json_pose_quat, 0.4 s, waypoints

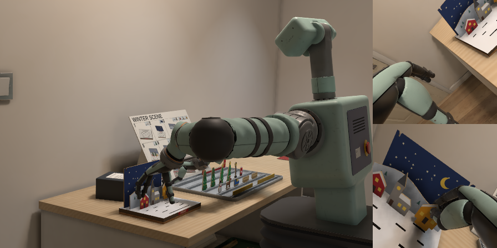R 555 -3 69, 27 26 -93, 96 4 29, 0, tips 17 51 96, 18 63 107, 3 61 105. L 403 311 124, -1 0 -100, -100 0 1, 81, tips 13 10 103, 18 -89 104, 3 -90 105. Base. Camera -370 1470 508, 51 -85 -13, -86 -51 4
{"right": {"position": [0.555, -0.003, 0.069], "rotation": [0.011, 0.665, 0.722, 0.191], "gripper": 0.000, "thumb": [0.017, 0.051, 0.096], "index": [0.018, 0.063, 0.107], "middle": [0.003, 0.061, 0.105]}, "left": {"position": [0.403, 0.311, 0.124], "rotation": [0.002, 0.708, -0.707, -0.002], "gripper": 0.081, "thumb": [0.013, 0.010, 0.103], "index": [0.018, -0.089, 0.104], "middle": [0.003, -0.090, 0.105]}, "base": [0.000, 0.000, 0.000]}

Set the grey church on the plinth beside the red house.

{"right": {"position": [0.555, -0.003, 0.066], "thumb": [0.017, 0.053, 0.095], "index": [0.018, 0.062, 0.107]}}
